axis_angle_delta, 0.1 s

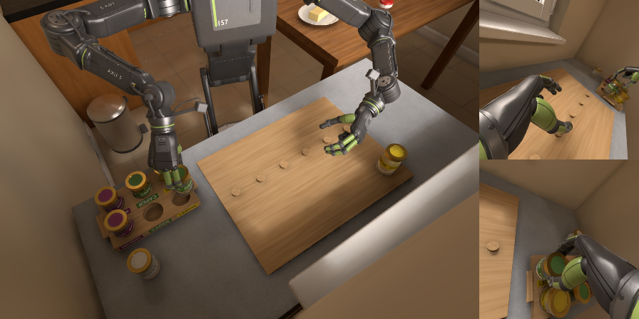R 546 -274 989, 0 0 -100, 98 -21 0, 53, tips 16 13 124, 23 80 125, 6 81 125, -10 43 56, -22 41 51. L 526 173 981, -18 -85 -49, -98 20 0, 73, tips 15 -3 124, 24 -90 125, 6 -91 125, -10 -40 66, -22 -39 59. Base. Camera 979 -170 1650, -55 9 -83, 22 97 -4

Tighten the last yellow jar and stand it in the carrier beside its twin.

right position: 2.5 -5.6 0.2; rotation: 0.03 -0.04 1.00 9.5; gripper: 3.7; thumb: -0.1 1.8 -0.3; index: -0.1 -0.9 -0.1; middle: 0.1 -0.8 -0.2; ring: 0.0 0.0 0.0; little: 0.0 0.0 0.0
left position: 1.6 6.1 1.0; rotation: 0.00 0.01 1.00 8.0; gripper: 7.3; thumb: 0.0 0.0 0.0; index: 0.0 0.0 -0.1; middle: 0.0 0.0 0.0; ring: 0.0 0.0 0.0; little: 0.0 0.0 0.0
base: 0.0 0.0 0.0
